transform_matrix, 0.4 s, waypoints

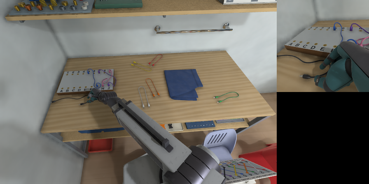R 535 457 882, -9 72 -69, 99 10 -3, 4, tips 15 31 122, 16 64 122, 7 37 87, -9 32 78, -19 32 70. Base. Head -5 53. Camera 27 166 1606, 60 -5 -80, -8 -100 0
matrix: -0.045 0.995 -0.091 0.535 0.689 0.097 0.719 0.457 0.724 -0.030 -0.689 0.882; gripper: 0.004; thumb: 0.015 0.031 0.122; index: 0.016 0.064 0.122; middle: 0.007 0.037 0.087; ring: -0.009 0.032 0.078; little: -0.019 0.032 0.070
base: 0.000 0.000 0.000
head: -0.081 0.929

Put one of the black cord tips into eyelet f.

matrix: -0.126 0.978 -0.169 0.528 0.684 0.209 0.699 0.509 0.719 -0.027 -0.695 0.844; ring: -0.009 0.031 0.078; little: -0.018 0.033 0.071
